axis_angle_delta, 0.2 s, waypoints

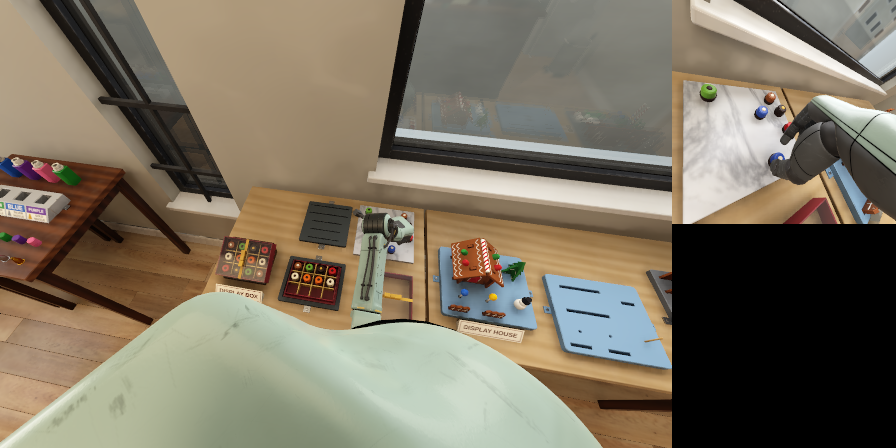R 574 245 75, -1 0 -100, 98 -19 -1, 17, tips 19 31 148, 20 82 150, 8 53 89, -13 49 79. Base. Head 44 56. Camera 81 49 915, 40 39 -83, 69 -72 0

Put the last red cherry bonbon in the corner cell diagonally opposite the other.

position: 8.9 -3.3 -0.7; rotation: -0.44 -0.89 -0.13 0.4; gripper: 1.8; thumb: 0.0 0.0 0.0; index: 0.0 0.1 0.0; middle: 0.0 0.0 0.0; ring: 0.0 0.0 -0.1
base: 0.0 0.0 0.0
head: -0.2 0.0
